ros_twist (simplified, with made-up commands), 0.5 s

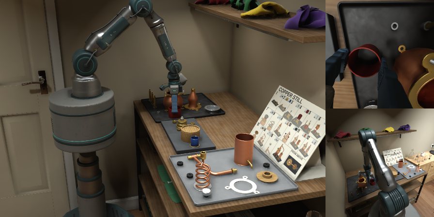R 522 17 44, 2 0 -100, 28 96 1, 71. Base. Camera -51 -1941 825, 23 90 -36, 97 -25 -2

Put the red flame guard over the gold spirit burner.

twist: {linear: {x: -0.001, y: -0.004, z: 0.032}, angular: {x: 0.00, y: 0.00, z: 0.00}}
gripper: {position: 0.064}
cmd_vel: {linear: {x: 0.000, y: 0.000}, angular: {z: 0.000}}
